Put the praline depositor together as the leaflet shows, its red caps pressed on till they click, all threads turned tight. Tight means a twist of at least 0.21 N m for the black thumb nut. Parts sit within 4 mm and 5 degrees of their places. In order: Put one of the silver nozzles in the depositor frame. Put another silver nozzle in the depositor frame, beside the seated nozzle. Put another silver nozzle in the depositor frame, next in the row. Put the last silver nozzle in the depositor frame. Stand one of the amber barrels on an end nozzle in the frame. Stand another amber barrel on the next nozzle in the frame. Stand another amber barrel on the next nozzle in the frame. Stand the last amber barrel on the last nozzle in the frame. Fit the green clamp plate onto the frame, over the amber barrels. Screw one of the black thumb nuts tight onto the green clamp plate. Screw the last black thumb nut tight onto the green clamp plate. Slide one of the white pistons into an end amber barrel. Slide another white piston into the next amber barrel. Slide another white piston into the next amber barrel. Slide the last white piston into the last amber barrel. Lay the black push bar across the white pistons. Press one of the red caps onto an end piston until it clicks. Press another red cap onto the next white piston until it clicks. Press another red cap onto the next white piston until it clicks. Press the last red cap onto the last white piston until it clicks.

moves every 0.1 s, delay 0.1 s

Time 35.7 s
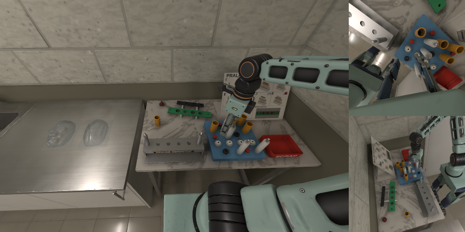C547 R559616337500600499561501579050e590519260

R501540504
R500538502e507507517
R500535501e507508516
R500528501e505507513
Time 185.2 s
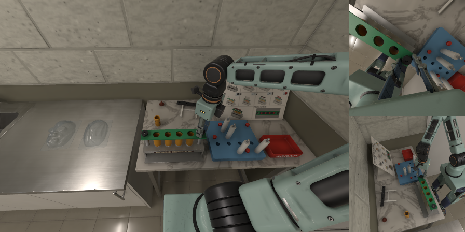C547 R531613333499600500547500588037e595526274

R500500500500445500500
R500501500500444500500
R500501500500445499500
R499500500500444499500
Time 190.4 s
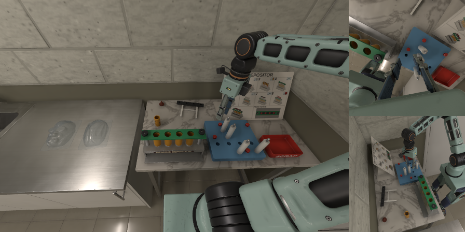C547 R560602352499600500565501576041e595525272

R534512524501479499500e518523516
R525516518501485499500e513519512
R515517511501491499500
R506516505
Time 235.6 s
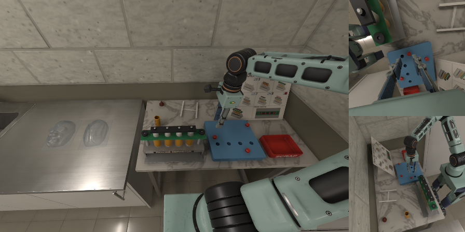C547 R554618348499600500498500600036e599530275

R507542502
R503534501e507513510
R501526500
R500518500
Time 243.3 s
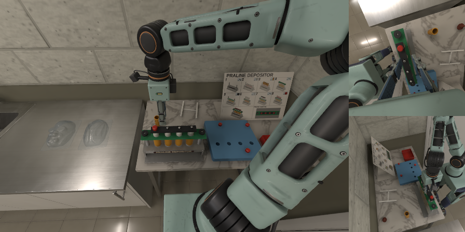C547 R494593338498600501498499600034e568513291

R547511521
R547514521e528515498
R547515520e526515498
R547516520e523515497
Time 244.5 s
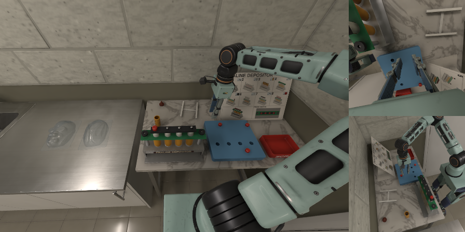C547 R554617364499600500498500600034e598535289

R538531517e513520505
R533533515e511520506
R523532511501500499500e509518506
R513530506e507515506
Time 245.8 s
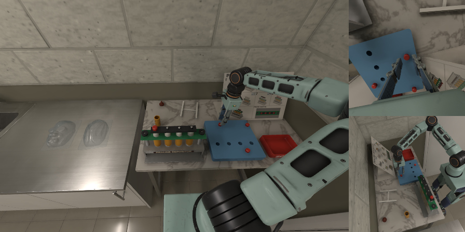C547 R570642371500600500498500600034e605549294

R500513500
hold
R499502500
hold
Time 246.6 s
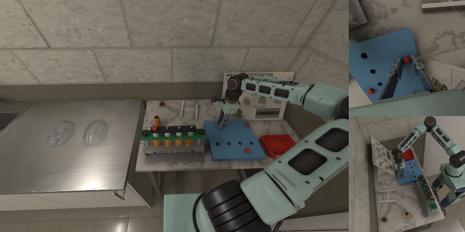C547 R570646371500600500498500600021e605551295

hold
hold
R499493500
R498480499500500500490e498492496
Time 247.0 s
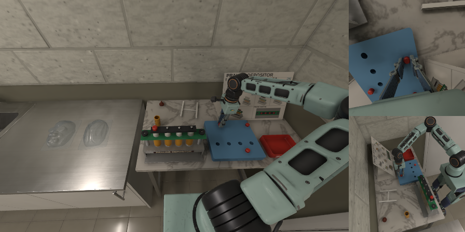C547 R570646371500600500498500600021e605550294

R491468495e495485493
R480462489e492480492
R469460484e488476492
R464463481e486475493
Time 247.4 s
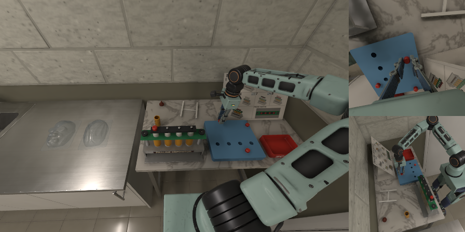C547 R564632368500600501498499600021e602541290

R462467480e486478494
R461469480e486479495
R461471480e485481497
R459472479e484482497
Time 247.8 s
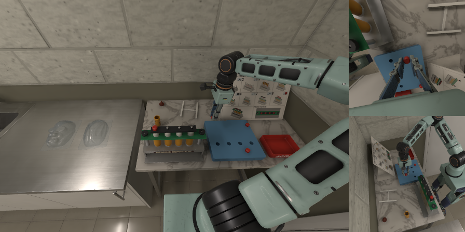C547 R547617359500600501498499600021e595531287

R458473479e483483498
R458474479e482483500
R458474479e482484501
R457475478e481485502
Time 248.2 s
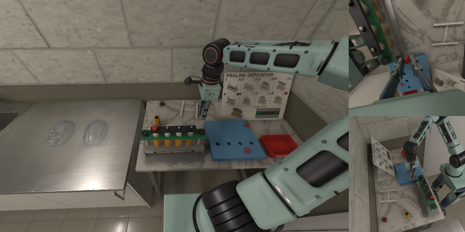C547 R529605350500600501498499600021e587523286

R456476478
R455477478
R455480478
R455484477
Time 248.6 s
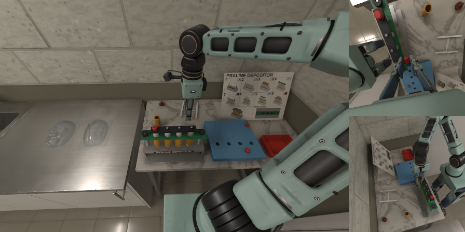C547 R509594340500600501498499600021e577516287

R461494480
R470506485
R481514491
R492517496
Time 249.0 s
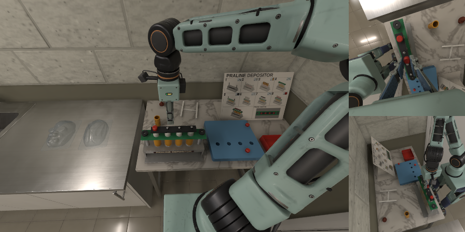C547 R494594333500600500498500600021e568512289

R498513499
hold
hold
hold
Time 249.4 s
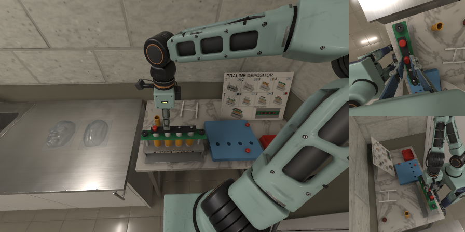C547 R492598332499600500498500600021e568512289

R500502501
R500505501
R500507500
R501508500
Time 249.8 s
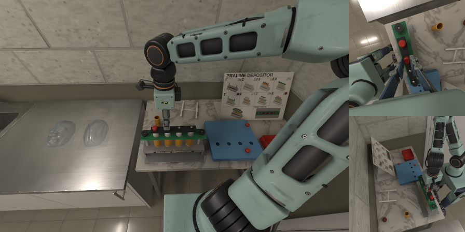C547 R492600332499600500498500600021e568512290

R501507500
R500506500
R500507500
R500508500
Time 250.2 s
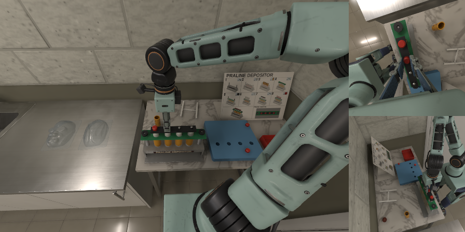C547 R492602332499600500498499600021e567512290

R500510500
R501512500
R501513500
hold
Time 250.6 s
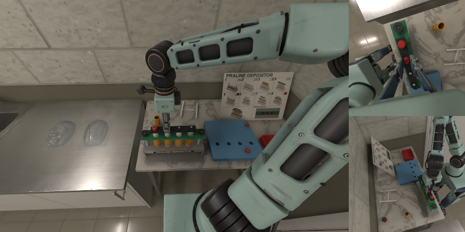C547 R492604333499600501498499600021e567512291

hold
hold
R501503500
R501498499
R501497499
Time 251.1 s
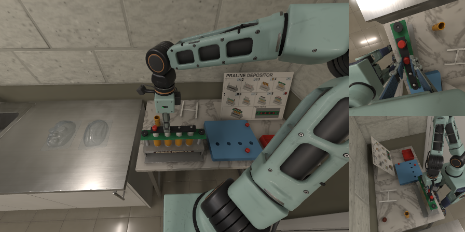C547 R492603332499600500498500600021e568512290

R500498500500500500513
hold
R500499500
hold
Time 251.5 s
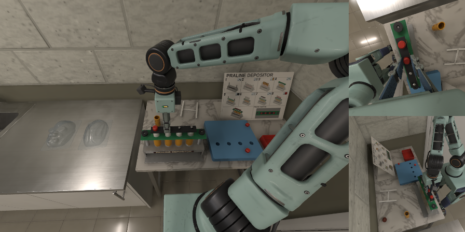C547 R492603332499600500498500600034e567512290

R501498500
R502487500
R507475500
R525476499
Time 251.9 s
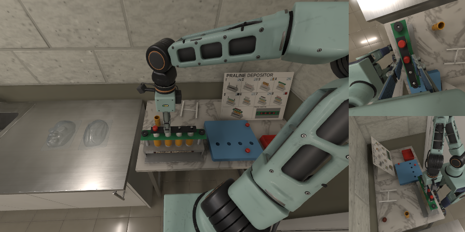C547 R493599332499600500498500600034e570512288

R543484499500500499503
R553494498
R554504497
R554511498
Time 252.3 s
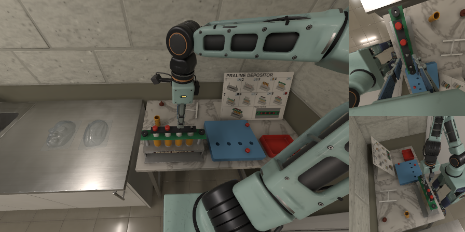C547 R511593331499600501498499600037e586520280

R554514498
R553515498
R552516498
R552518498
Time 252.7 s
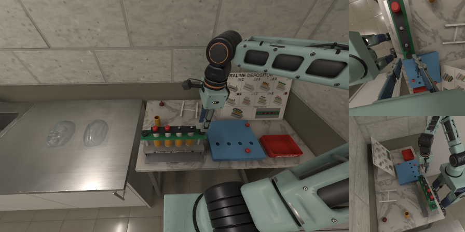C547 R535599330499600501498499600037e601531269

R553519497
R551519498
R551521498
R550522498
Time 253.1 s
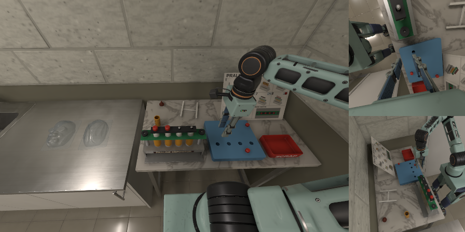C547 R557607329499600501498499600037e610542256

R550523498
R549525499
R547527499e509524483
R543530499e509525486
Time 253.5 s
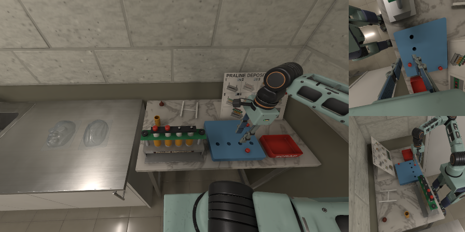C547 R579618328499600500498500600037e615553246

R538533499500500499500e507522489
R528534499e505518493
R517531500e504515497
R508525501e504512499
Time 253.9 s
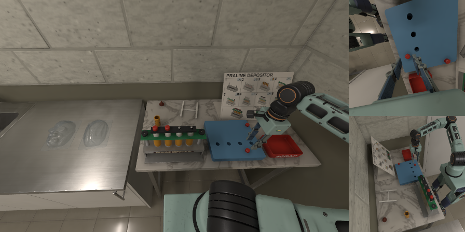C547 R594632328499600500498500600037e618562243

R503518500e503510500
R500510500e501504501
hold
hold
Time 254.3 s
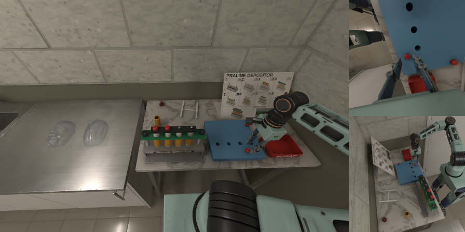C547 R595639327500600500498500600037e618565243

hold
R500509500
R500518501
R500519501
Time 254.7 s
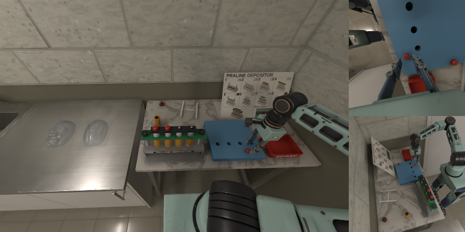C547 R595642328500600500498500600037e619566243

R500513500
R499506500
R499502500
hold
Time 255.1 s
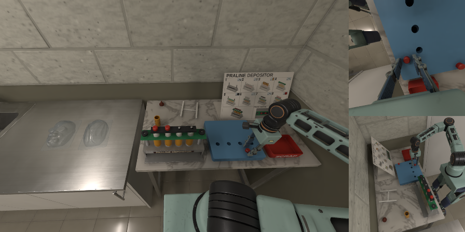C547 R595646328500600500498500600037e619567244

R501500500500500500477
hold
R500500500
hold
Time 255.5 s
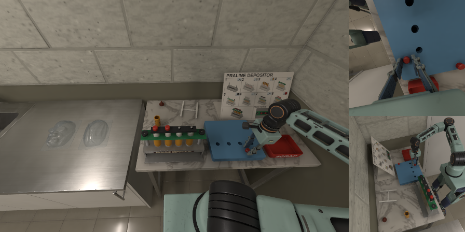C547 R595646328500600500498500600021e619567244

hold
hold
R500498500
R499486500500500500490e499497499
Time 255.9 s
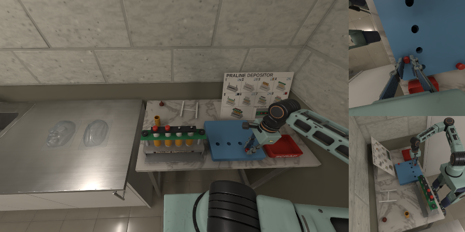C547 R595646328500600500498500600020e619567244

R495473500e497490499
R484463500e495481503
R473458501e494476508
R464461502e493475514
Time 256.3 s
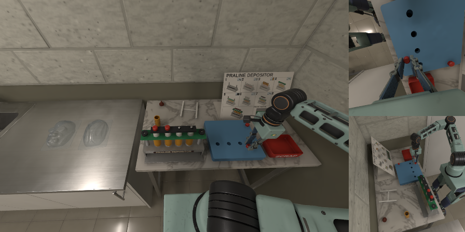C547 R589631328501600501498499600020e617560245

R458465502e493476517
R454468502
R454471502
R453474502
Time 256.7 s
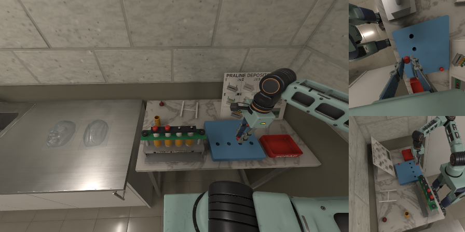C547 R570617329501600500498500600020e613548253

R451475502
R450476503e486478529
R449476503
R449477503
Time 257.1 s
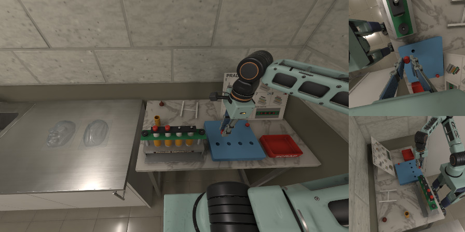C547 R548606330501600500498500600020e606537265

R449478502
R449479503
R448480503
R450483503
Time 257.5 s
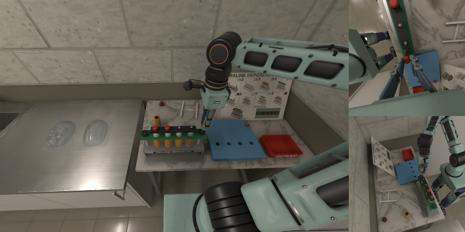C547 R525596331501600500498500600020e594525277

R452487502
R457497502
R467506502
R482512502
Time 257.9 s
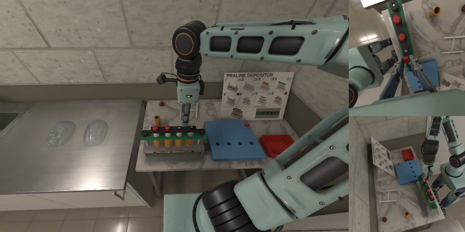C547 R507594332501600500498500600020e580518286

R495514500
R500510500
hold
hold
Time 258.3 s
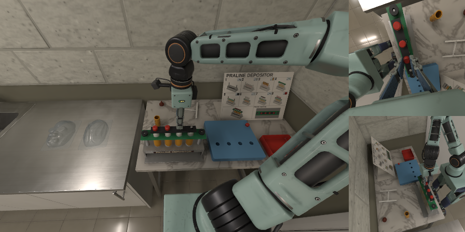C547 R505598332500600500498500600020e580518287

R501500500
hold
hold
R500502500
R500505499500500501500
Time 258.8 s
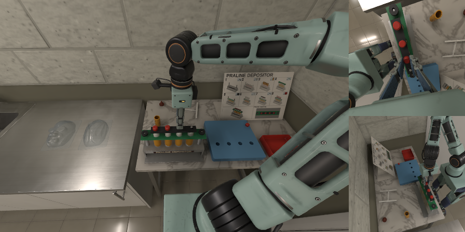C547 R505598332500600500498500600020e580518287

R500507499
R501508500
R500507500
R500507500
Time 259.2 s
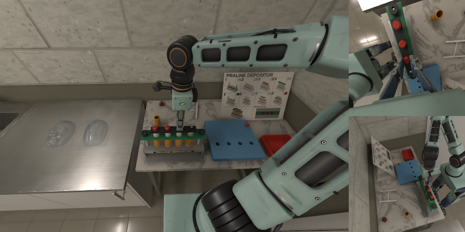C547 R505601332499600500498500600020e580518287

R500507500
R500507500
R500510500
R500512500
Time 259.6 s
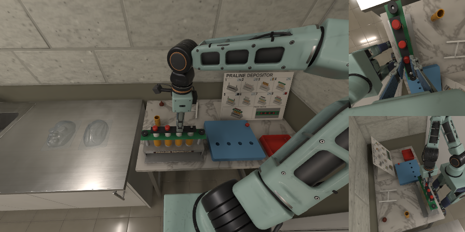C547 R505603333499600501498499600020e580518288

R501512500
hold
hold
R501510500
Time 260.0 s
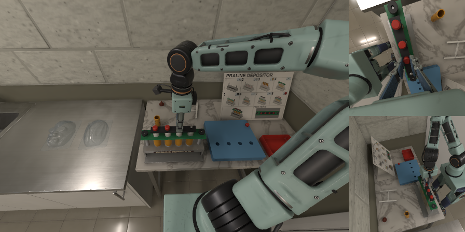C547 R505603333498600501498499600020e580518288

R501509500
R501503500
R501499500
R501498500
R500498500500500499514
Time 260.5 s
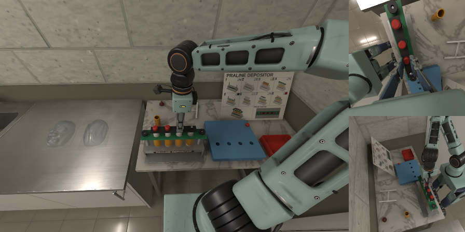C547 R505603332499600500498500600020e580518287

R500498500
hold
hold
R500498500
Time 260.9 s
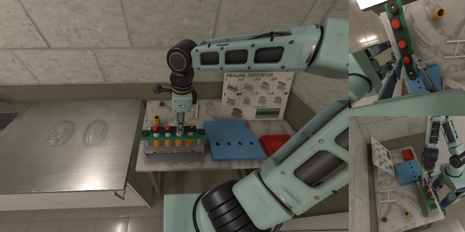C547 R505603332500600500498500600034e580518287

R502488501
R508479503
R524482509
R539491515
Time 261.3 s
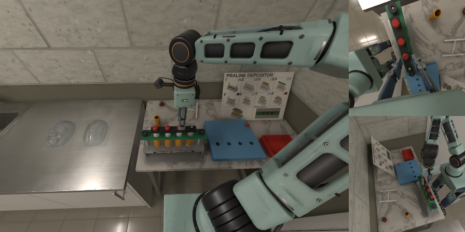C547 R511596334499600501498499600034e584519285

R548500517
R549507517
R548511517
R547513517
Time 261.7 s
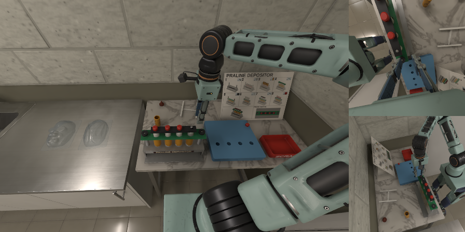C547 R531598341499600500498500600034e594527280

R547514517
R546515517e518518494
R546516517e517519496
R546517517
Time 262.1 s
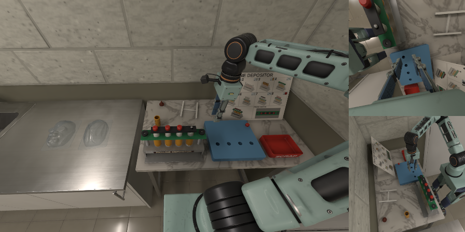C547 R552605349499600500498500600034e603536277

R546517517
R545517517
R546518517e511518500
R546518517e511519501
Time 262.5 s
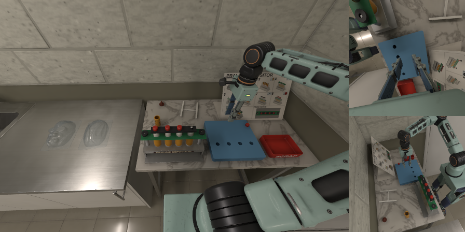C547 R573612356499600500498500600034e608543276

R545518517e509517503
R545519517e508517504
R544521517e507517506
R543522516e506517508
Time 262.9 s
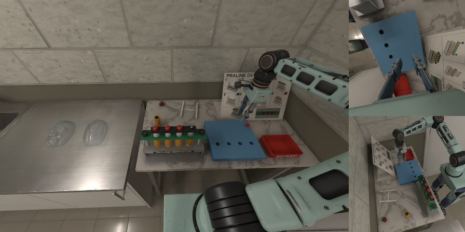C547 R593621363499600500498500600034e612551278

R540523515e506518508
R537524515e505519509
R529525512e504517508
R520525508e504515506
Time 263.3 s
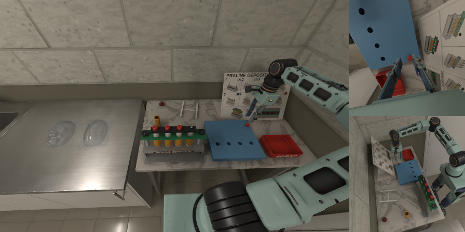C547 R609632369499600499498501600034e614560282

R510520505
R503515502
R500508500
hold
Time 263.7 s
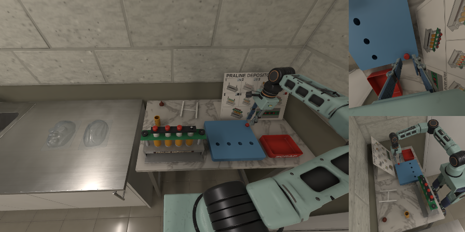C547 R612639370500600500498500600034e615563283

hold
hold
R499509500
R499518500
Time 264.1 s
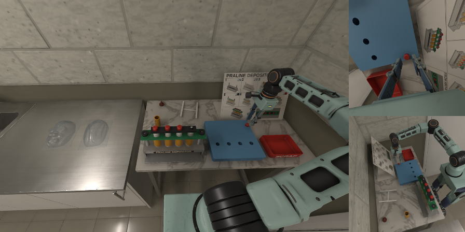C547 R612641370500600500498500600034e616564282

R500519501
R500513501
R500506500
hold
